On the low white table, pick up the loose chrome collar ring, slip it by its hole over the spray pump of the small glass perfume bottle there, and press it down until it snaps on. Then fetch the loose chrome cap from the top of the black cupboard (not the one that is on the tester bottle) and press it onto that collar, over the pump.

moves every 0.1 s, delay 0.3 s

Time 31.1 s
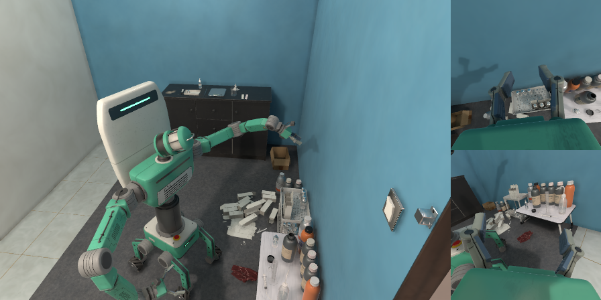C532 R443826463582507557550540423116e374742425 L619727640584553487485500401047e517738698

B458536526
B455538527
B453540529
B449542530
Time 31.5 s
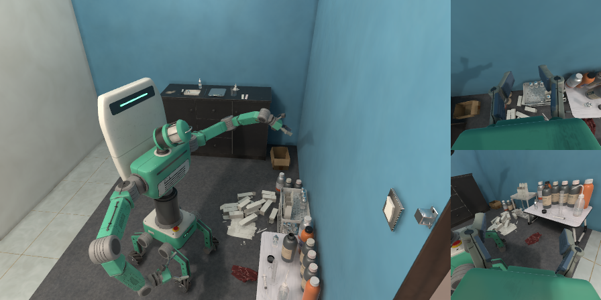C532 R444826483578507562555540427116e377743442 L609727671584553493491500400047e503738723

B447544531
B446546532
B445547534
B443548535
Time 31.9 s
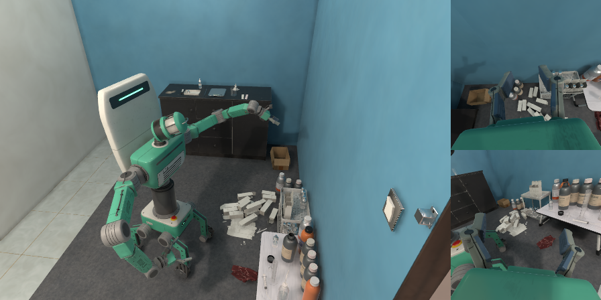C532 R443826511573507568560540431116e380743464 L592728712585553499499500400047e483738755

B441549535
B440550535
B440551536
B440551536
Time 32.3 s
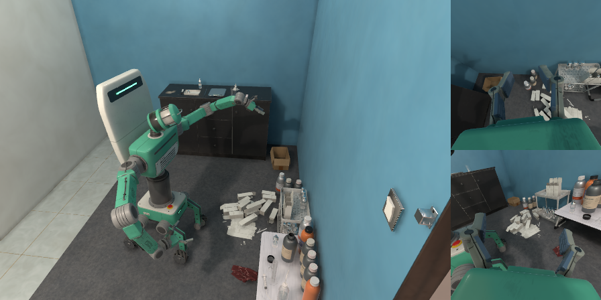C532 R440826543566507575567540437116e381743490 L568728758584553508509500400047e456738790

B439550536
B439550536
B440550537
B441550536
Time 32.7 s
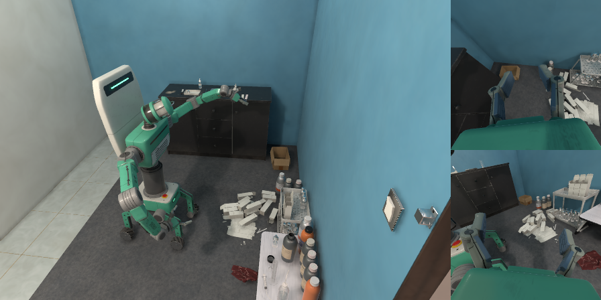C532 R432826578558507581573540445116e380743519 L538728804583553516519500402047e423738824

B441549535
B443548534
B444547534
B446545533
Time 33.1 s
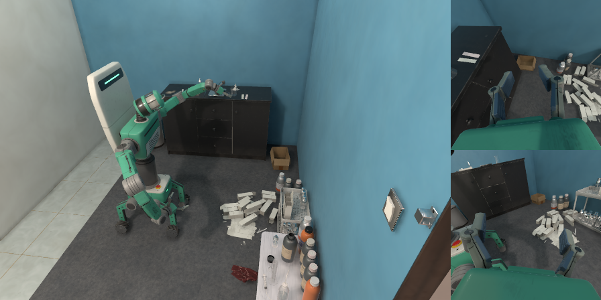C532 R421826611549507587578540452116e375743547 L503728847581553525529500404047e386738855

B448544531
B450542530
B452541528
B455539527
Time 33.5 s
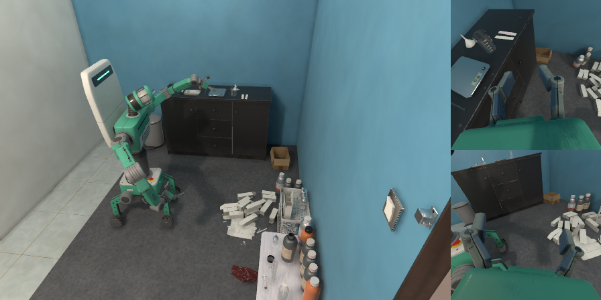C532 R408826641540507591582540460116e368743573 L466728884578553532538500408047e349738880

B458536526
B461533524
B463531522
B467528520
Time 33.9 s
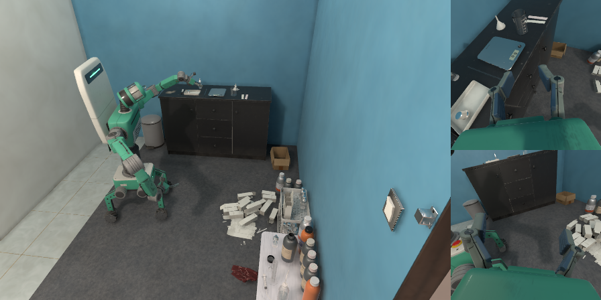C532 R394826665533507594586540467116e360743594 L431728913575553539546500411047e315738899

B470525518
B474523516
B478520514
B482516511
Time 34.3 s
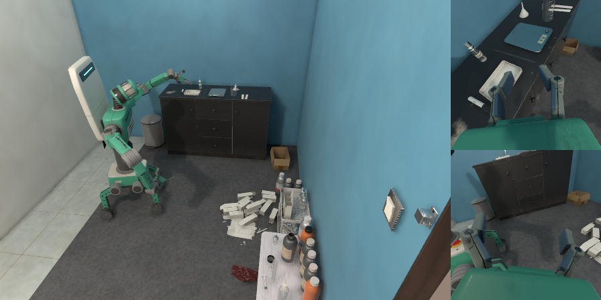C532 R381826684527507596587540473116e353743610 L403728933573553544552500414047e288738912

B485513509
B489510507
B493506505
B497503502
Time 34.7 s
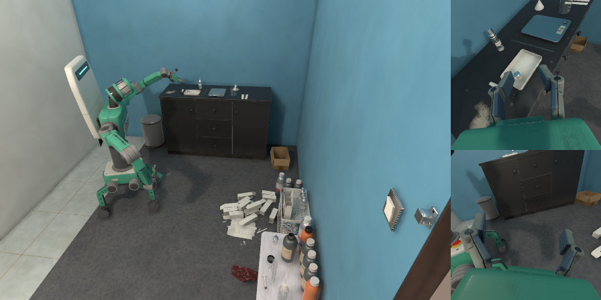C532 R373826695523507597588540476116e348743620 L385728945571553547555499417047e271738919

hold
hold
hold
hold
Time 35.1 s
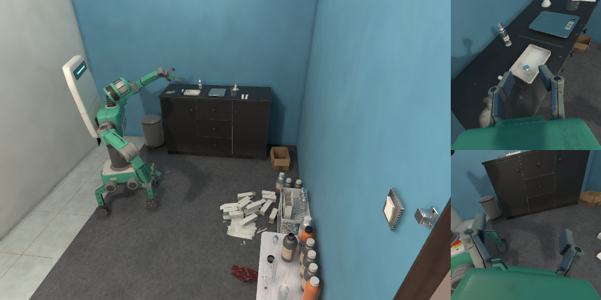C532 R370826699521507597589540478116e346743624 L377728950570553548557499418047e264738921

hold
hold
hold
hold
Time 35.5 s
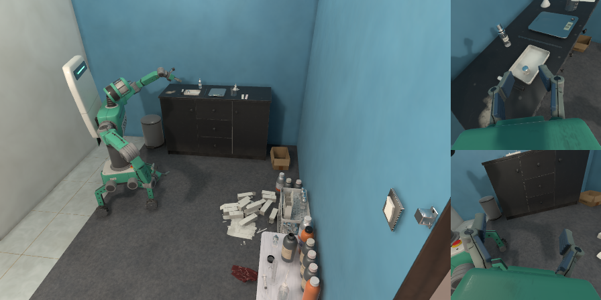C532 R370826698521507597589540478116e346743624 L378728948570553548556500417047e266737921

hold
hold
L504508504
L510517510
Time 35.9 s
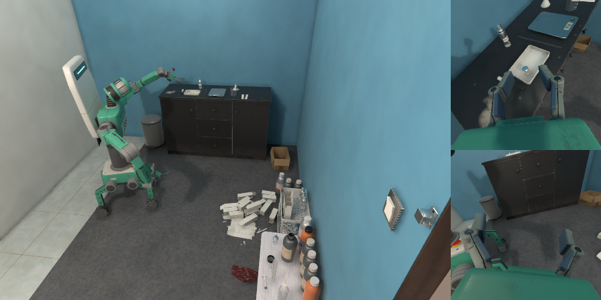C532 R370826699521507597589540478116e346743624 L378728949570553548556500417047e266737921

L517528517
L521534521
L522536523
L521535522
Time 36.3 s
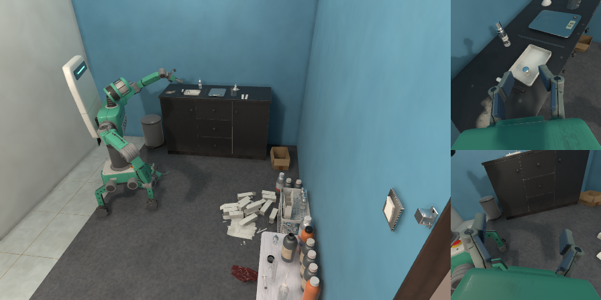C532 R370826699521507597589540478116e346743624 L381732952570553548556500417047e266738921

L517528517
L512519511
L506509504
L501503501
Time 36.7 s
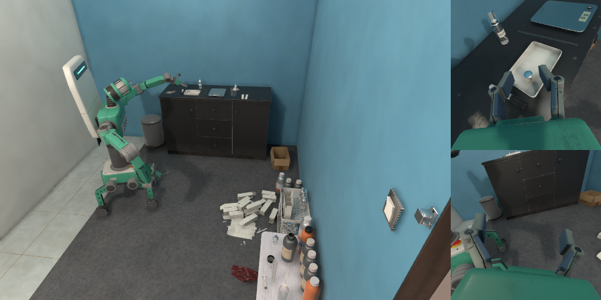C532 R370826699521507597589540478116e346743624 L390747962570553548556500417047e272741920

hold
hold
hold
hold
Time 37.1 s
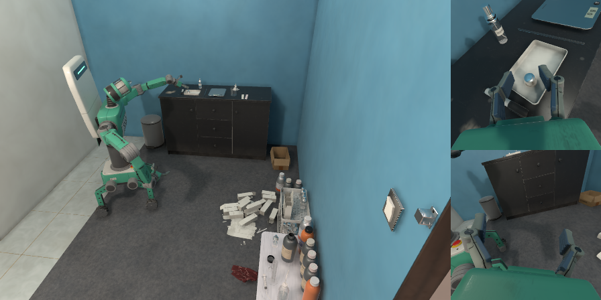C532 R370826699521507597589540478116e346743624 L392751964570553548556500417047e275742920

L499499498
L500499498
L500499498
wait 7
L502508500
L505516502
L506522503
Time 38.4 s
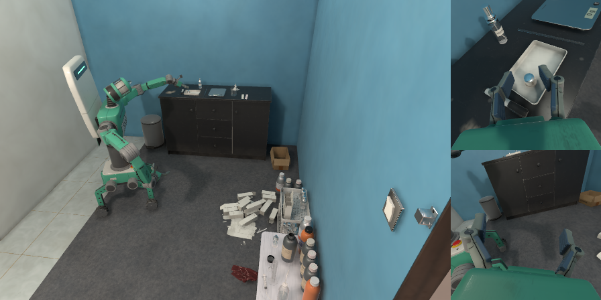C532 R370826699521507597589540478116e346743624 L393750964570553548556500417047e275742920

L505520502
L503517501
L502513500
L500508500
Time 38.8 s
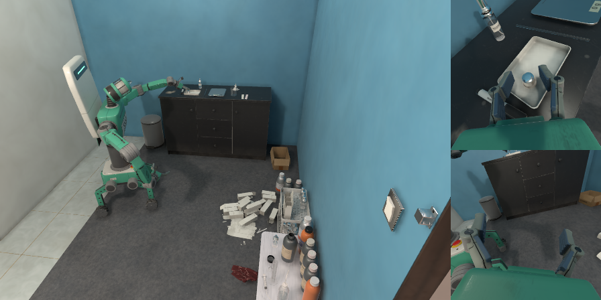C532 R370826699521507597589540478116e346743624 L395757965570553548556500417047e276743919

L499503499
L499500499
L499499498500500501460
L499500499500500501460
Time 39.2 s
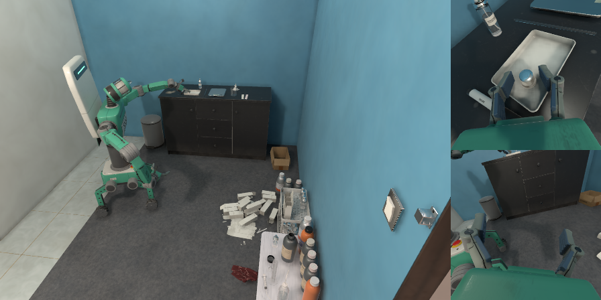C532 R370826699521507597589540478116e346743624 L396762966570553548556500417047e276745919

L500500499500500500460e501504499
Le500506499
hold
L499499498500500500468
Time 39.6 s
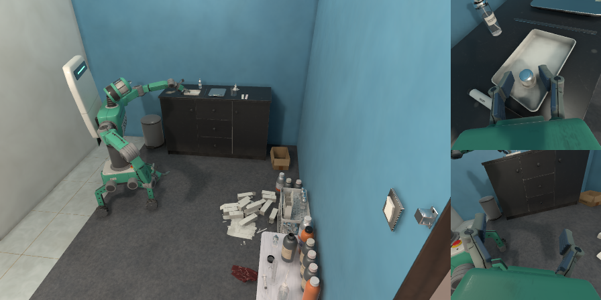C532 R370826699521507597589540478116e346743624 L396762966570554548556500417047e277744919

L499499498
hold
hold
hold
